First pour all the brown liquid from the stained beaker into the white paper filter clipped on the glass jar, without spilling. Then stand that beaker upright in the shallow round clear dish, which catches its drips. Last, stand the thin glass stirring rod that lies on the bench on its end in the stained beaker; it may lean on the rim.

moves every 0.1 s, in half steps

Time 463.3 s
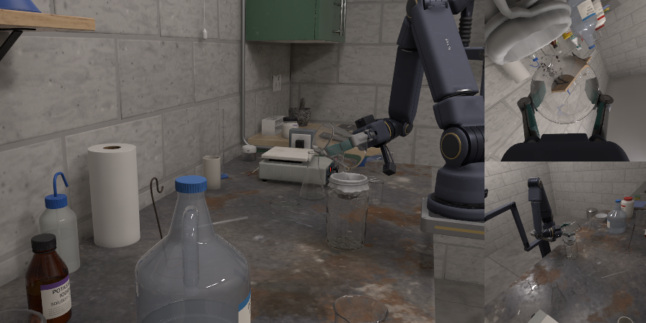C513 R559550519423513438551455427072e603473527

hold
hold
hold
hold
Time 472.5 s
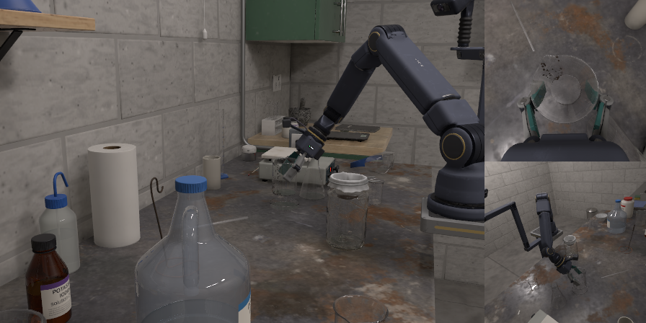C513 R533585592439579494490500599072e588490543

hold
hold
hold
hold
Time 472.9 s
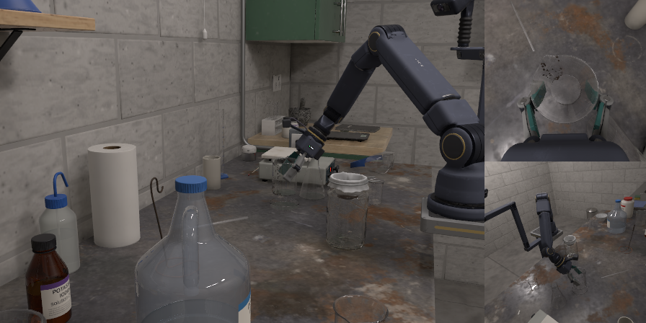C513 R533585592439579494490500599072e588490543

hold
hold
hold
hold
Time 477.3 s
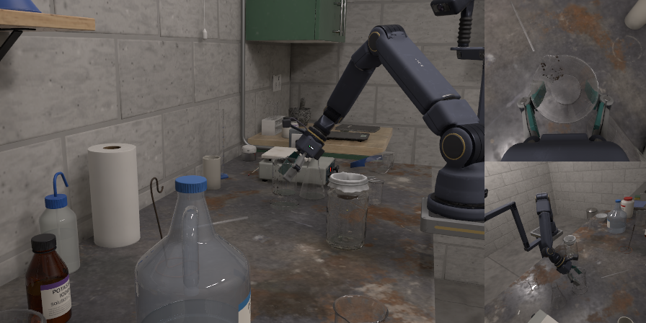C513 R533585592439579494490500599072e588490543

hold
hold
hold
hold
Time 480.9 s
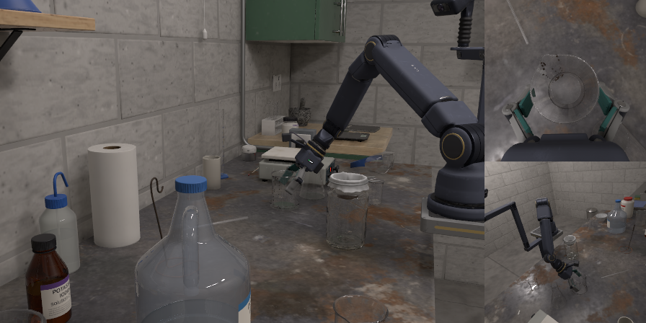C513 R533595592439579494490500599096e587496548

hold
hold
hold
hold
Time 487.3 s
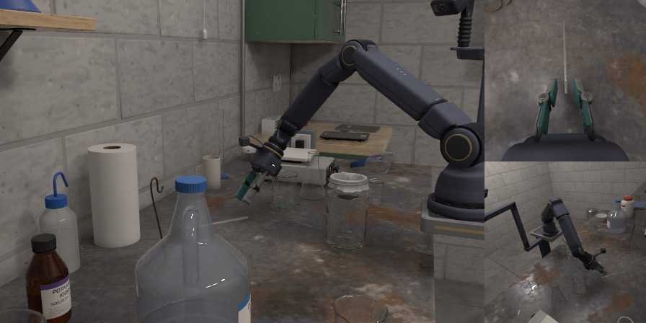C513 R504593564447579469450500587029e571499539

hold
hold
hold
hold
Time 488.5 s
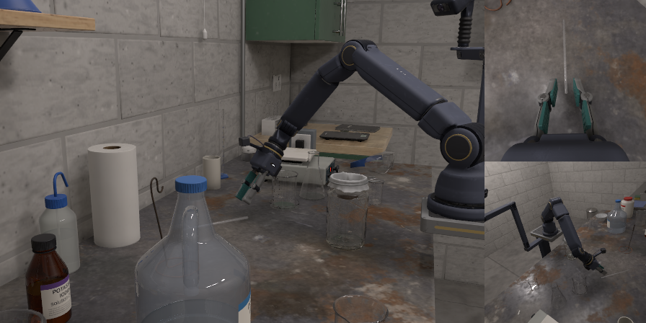C513 R504593564447579469450500587029e571499539

hold
hold
hold
hold
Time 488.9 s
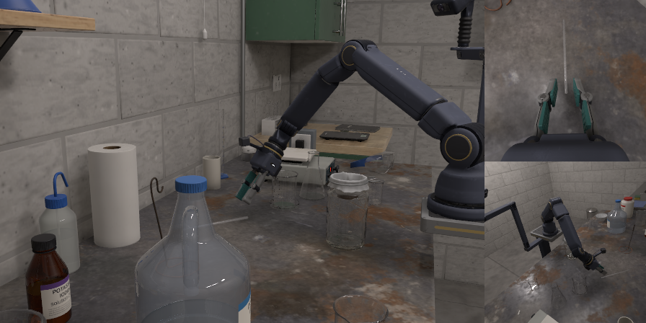C513 R504593564447579469450500587029e571499539

hold
hold
hold
hold
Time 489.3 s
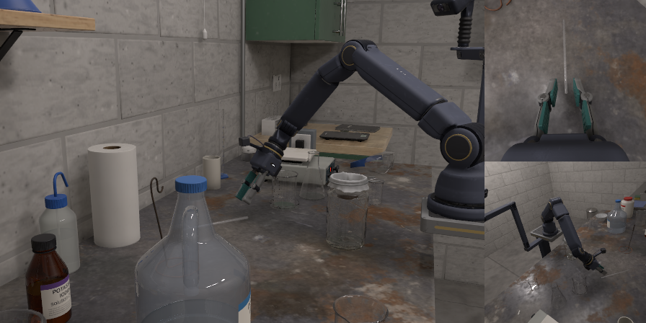C513 R504593564447579469450500587029e571499539

hold
hold
hold
hold
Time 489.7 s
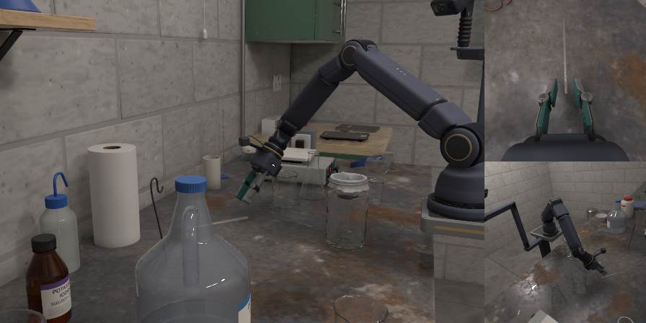C513 R504593564447579469450500587029e571499539

hold
hold
hold
hold
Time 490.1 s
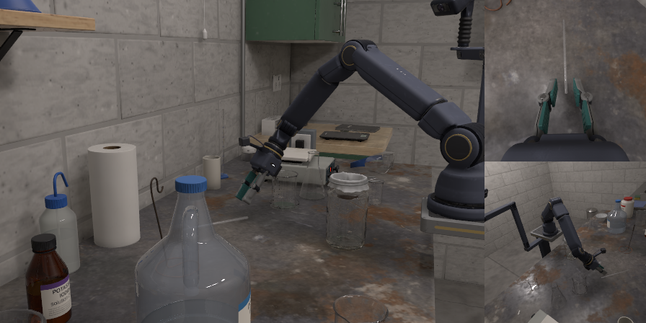C513 R504593564447579469450500587029e571499539

hold
hold
hold
hold
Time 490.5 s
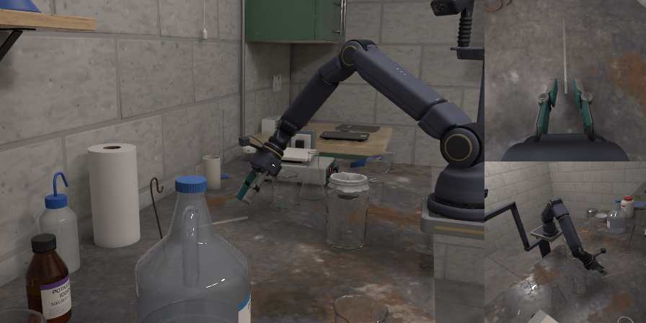C513 R504593564447579469450500587029e571499539

hold
hold
hold
hold
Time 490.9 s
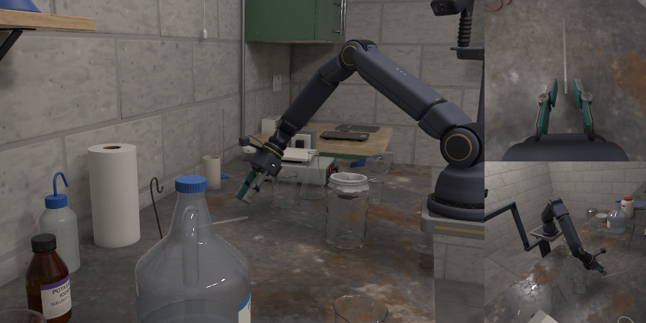C513 R504593564447579469450500587029e571499539

hold
R495510497
R486520492
R477532487
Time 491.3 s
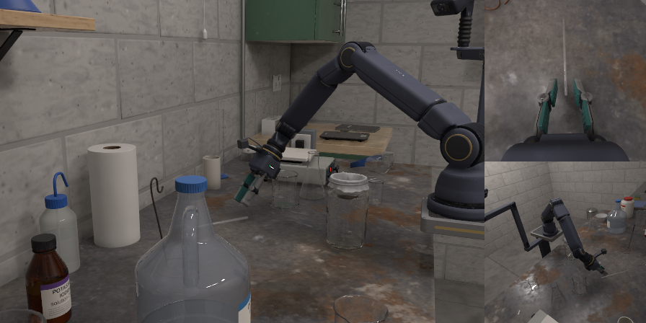C513 R502596564447579469450500587029e570501540

R472542484
R473542483
R478532486
R486520492
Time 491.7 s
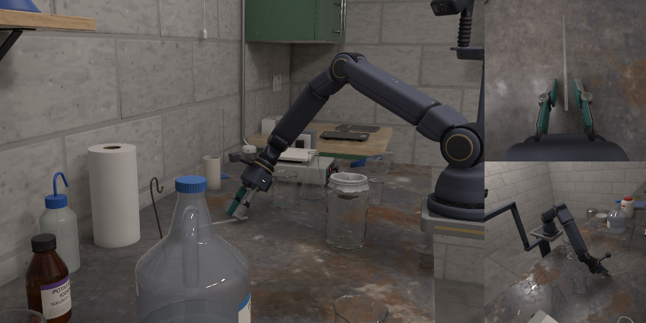C513 R497604560447579469450501587029e565507540

R493510496
R497504498
hold
R500502500500500500472
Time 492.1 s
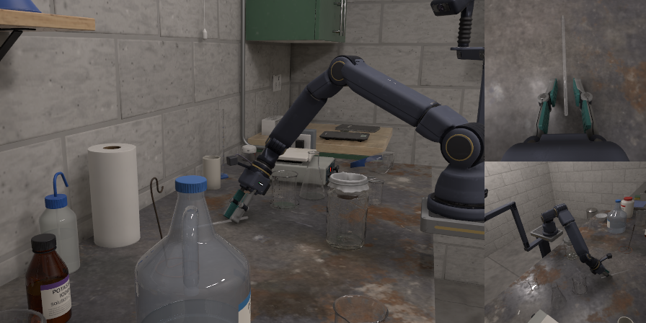C513 R496605560447579469450500587029e565508540

hold
hold
hold
hold
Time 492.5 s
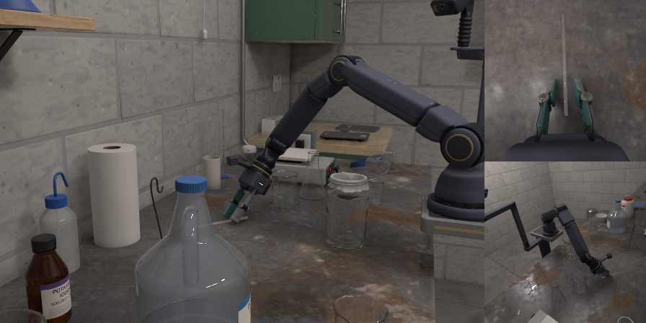C513 R496605560447579469450500587028e565508540

hold
hold
hold
hold
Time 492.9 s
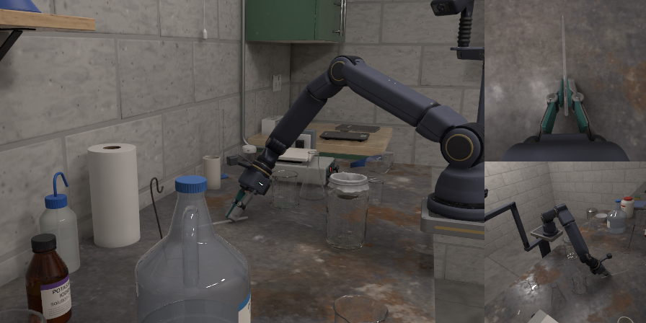C513 R496605560447579469450500587006e565508540

hold
hold
hold
R500500500
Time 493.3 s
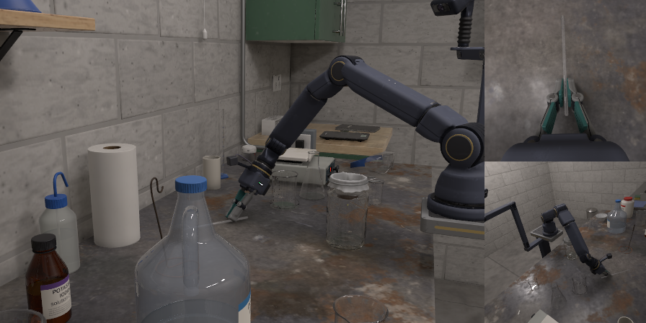C513 R496605560447579469450500587006e565508540

R500492500
R500482500
R500470500
R500462500
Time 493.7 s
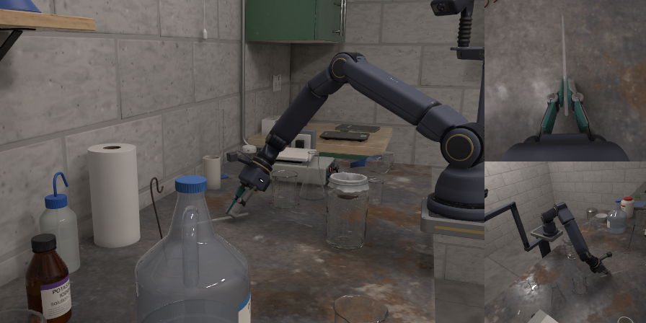C513 R496603560447579469450500587006e565506539

R500468500
R500478500
R500490500
hold
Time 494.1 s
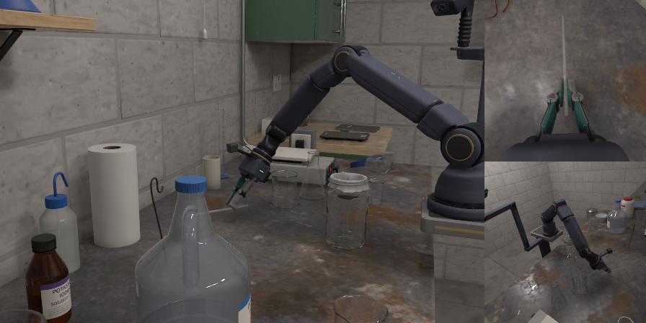C513 R496597560447579469450500587006e566502538

hold
hold
hold
hold
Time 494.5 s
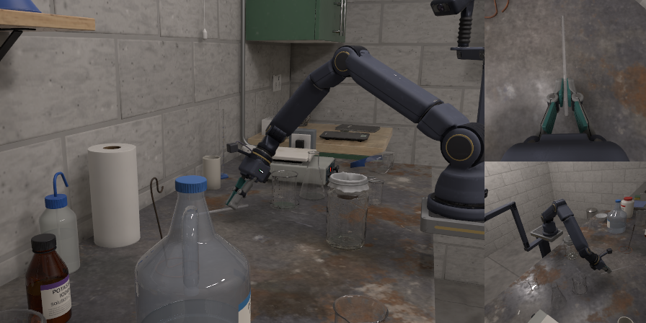C513 R496597560447579469450500587006e566502538

hold
hold
hold
hold
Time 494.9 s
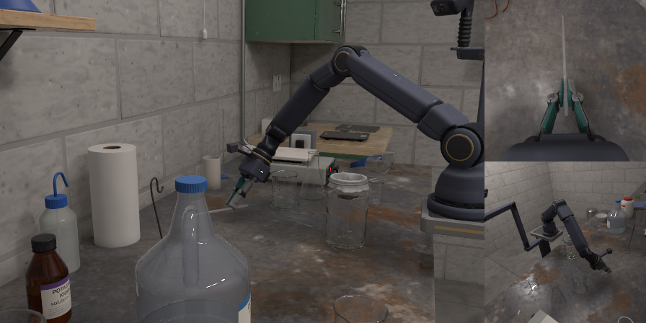C513 R496597560447579469450500587006e566502538

hold
hold
hold
hold
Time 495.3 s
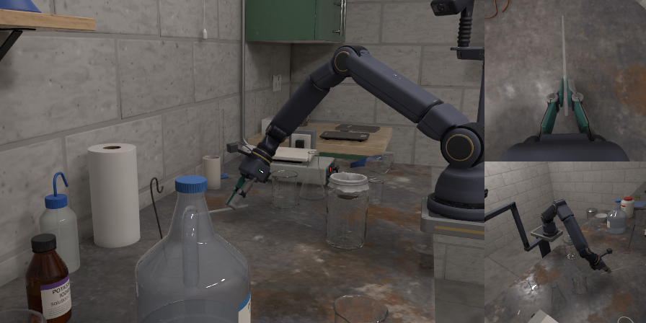C513 R496597560447579469450500587006e566502538

hold
hold
hold
hold
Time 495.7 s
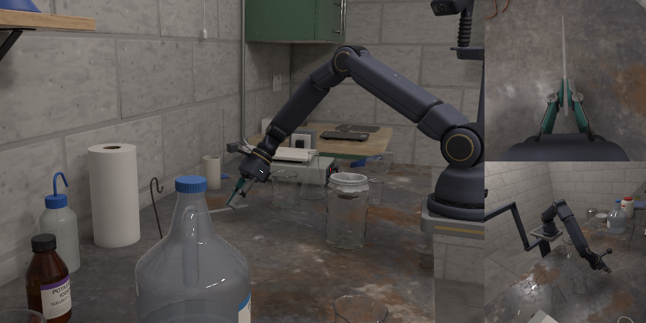C513 R496597560447579469450500587006e566502538

hold
hold
hold
hold
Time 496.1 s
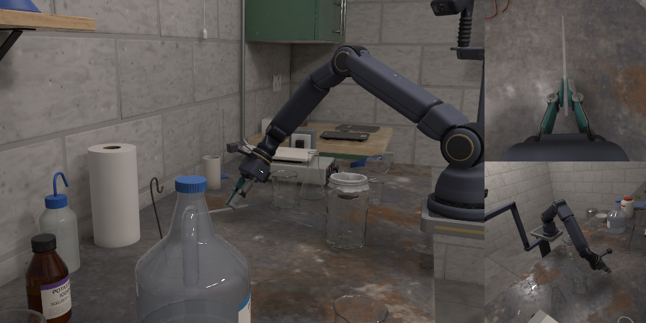C513 R496597560447579469450500587006e566502538

hold
hold
hold
hold
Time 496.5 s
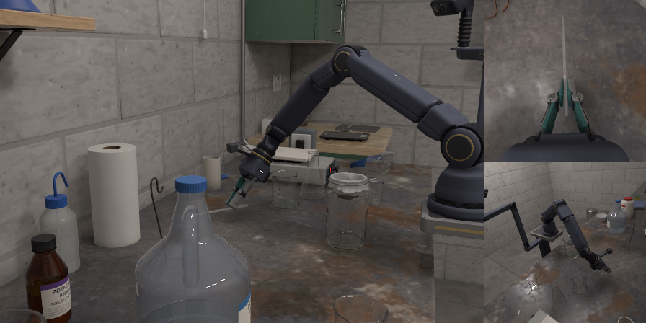C513 R496597560447579469450500587006e566502538

hold
hold
R500486500505500503500
R503468504510500506500
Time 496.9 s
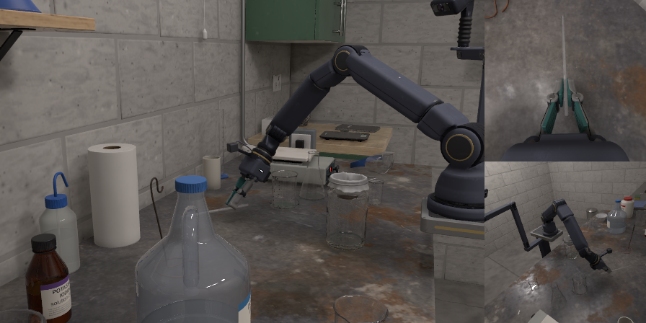C513 R496595560446579470450498587006e567501537

R508446507520500509500
R511428509526500510500
R519420515532500509500
R526420519536500506500
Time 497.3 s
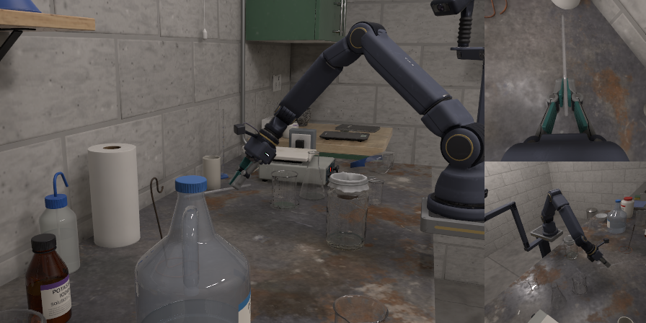C513 R499581562441579486451478584006e574488531

R531422522537500504500
R536428525537498500500
R545436530536500497500
R550440533537500495500
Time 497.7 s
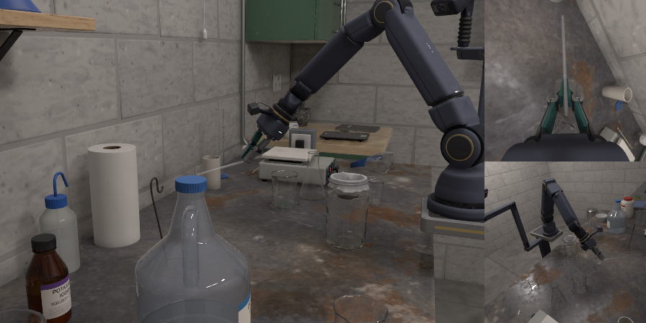C513 R506566567439579506451457576006e584475520

R554446535535500490500
R556452536536500486500
R557458537535500483500
R561462539531502481500
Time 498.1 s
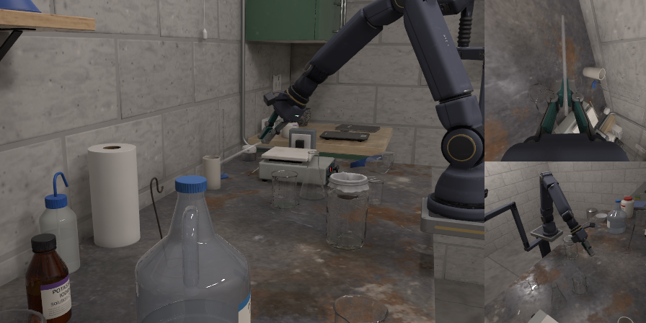C513 R518554575446579528447441561006e591469510

R563466540529502477500
R563472540528500474500
R563478540525500472500
R563480540522502469500
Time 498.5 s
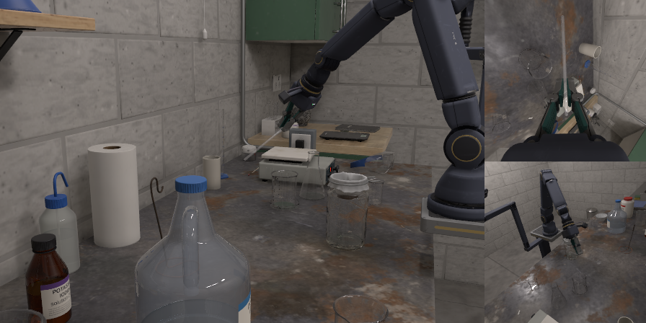C513 R532547583459579546436439548006e593466503

R561486539520502468500
R557490537517502466500
R553494532514502467500
R546496528510502469500
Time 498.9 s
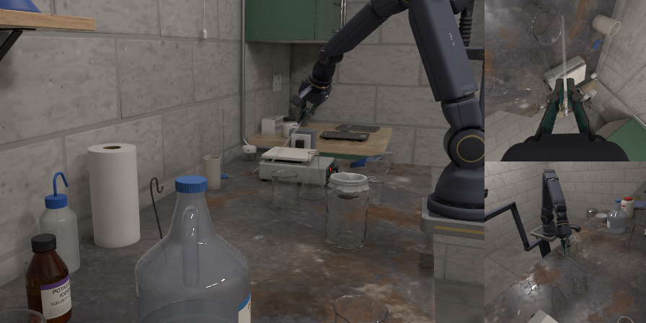C513 R547543592482579559422452540006e590467500

R532500520506500476500
R519500511504500484500
R510500506
hold
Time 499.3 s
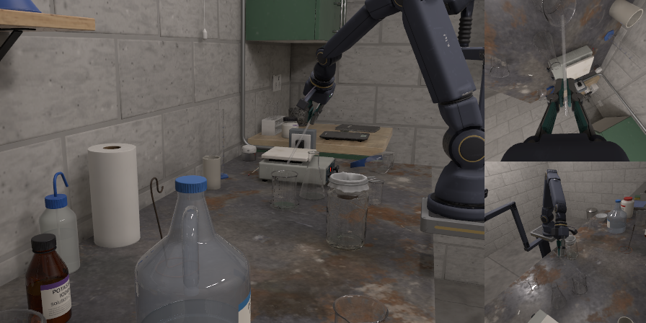C513 R552543595492578562416461538006e587468499

hold
hold
R498508499
R498518499
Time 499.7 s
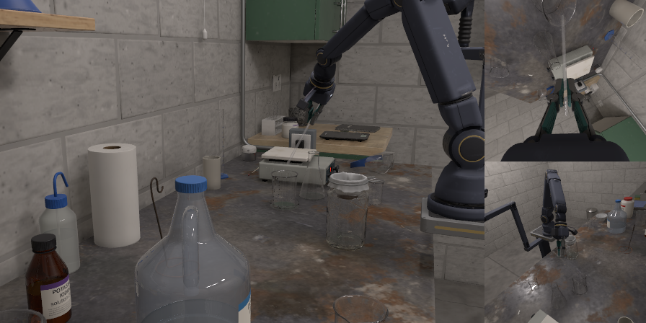C513 R552544595492578562416461538006e586468500

R495532497
R489546496
R485560494
R482566492
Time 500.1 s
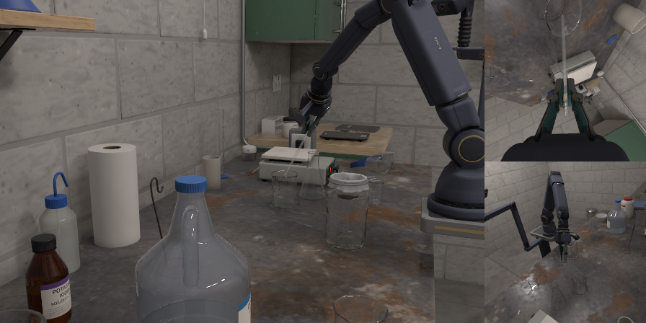C513 R549554595492578562416461538006e580471501

R480566491
R479562493
R483554493
R490544494
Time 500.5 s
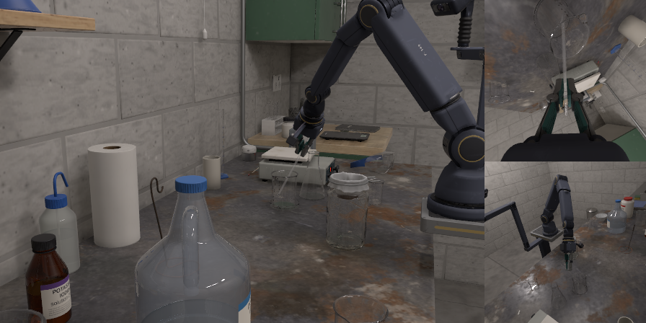C513 R545567593492578562416461538006e571477503

R493532496
R496520500
R500510500
R500506500
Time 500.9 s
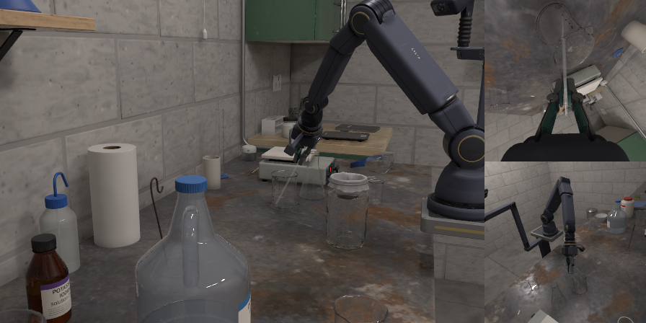C513 R544573593492578562416461538006e568480504

hold
hold
hold
R500500500501500498532
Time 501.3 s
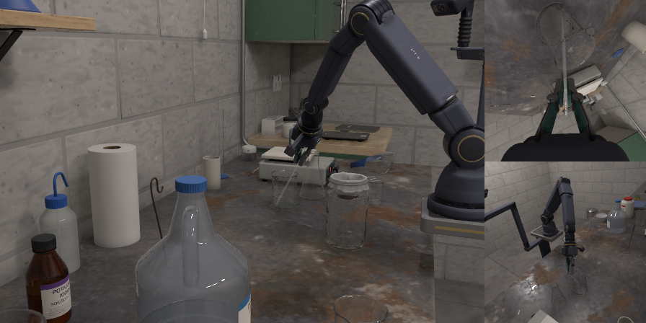C513 R544574593492578561416461538006e567480504

hold
hold
hold
hold
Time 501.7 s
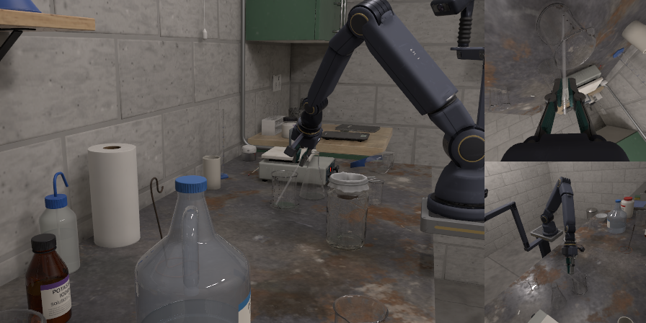C513 R544574593492578562416462538014e567480504

hold
hold
hold
hold
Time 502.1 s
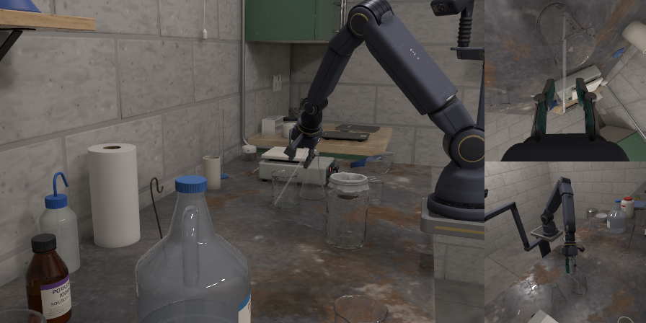C513 R544574593492578562416462538038e567480504

hold
R500494496
R501486489
R504472481
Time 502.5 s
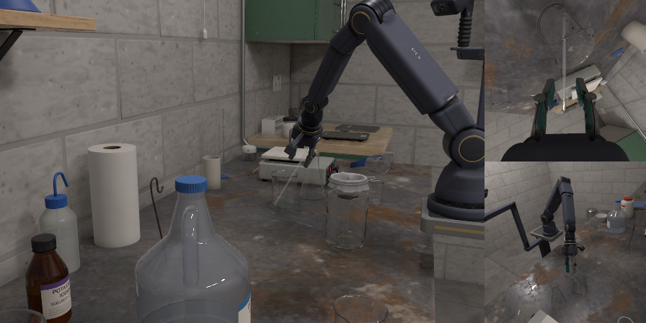C513 R544573592492578562416462538038e568479503

R504456472
R503436470
R503418474
R502410480
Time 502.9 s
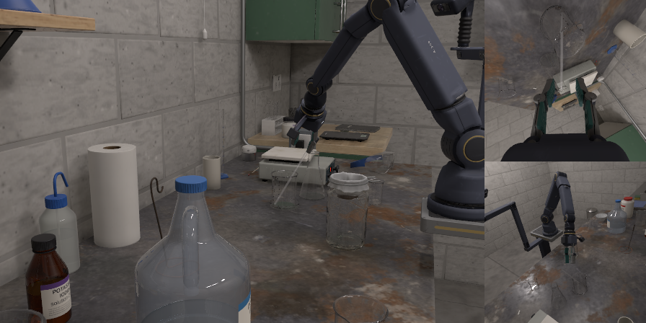C513 R545558585492578562416461538038e576472494

R502408485
R503420490e552476488
R500444496
R501468498
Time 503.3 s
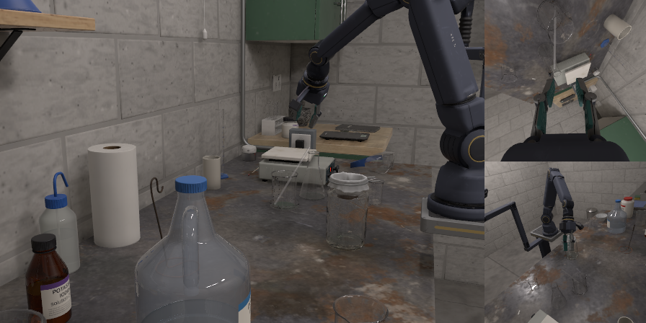C513 R546541583492578562416462538038e587467490

R500488500
hold
hold
hold
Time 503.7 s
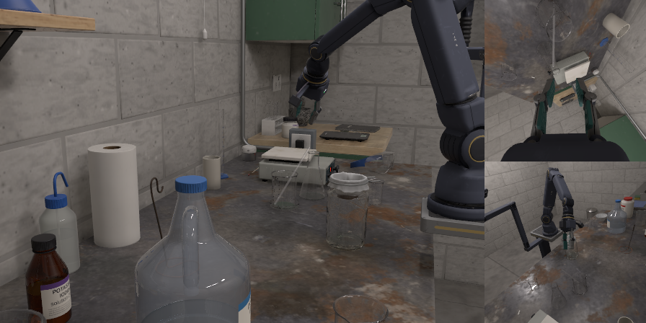C513 R546540583492578562416462538038e588467490

hold
hold
hold
hold
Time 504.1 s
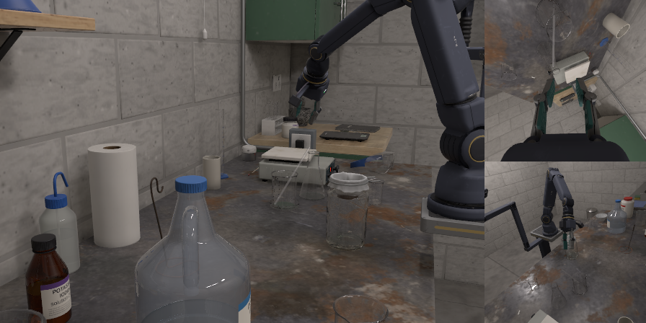C513 R546540583492578562416462538038e588467490

hold
hold
hold
hold
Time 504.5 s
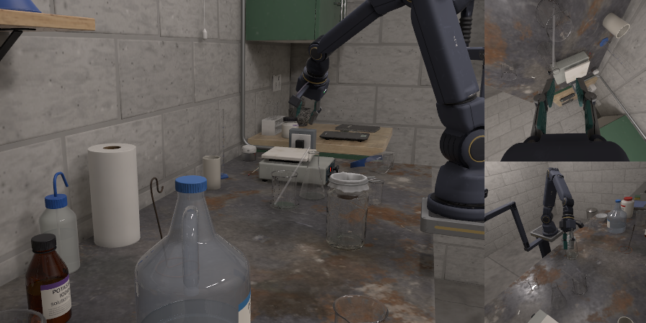C513 R546540583492578562416462538038e588467490

hold
hold
hold
hold
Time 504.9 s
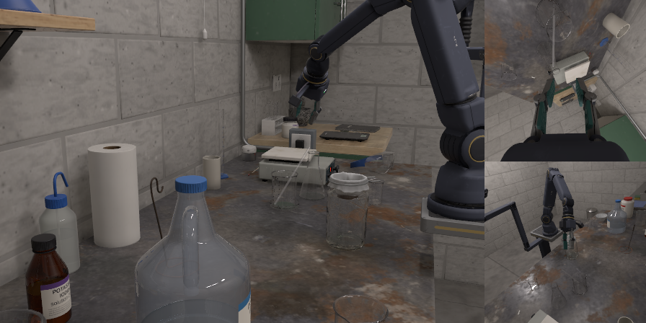C513 R546540583492578562416462538038e588467490

done
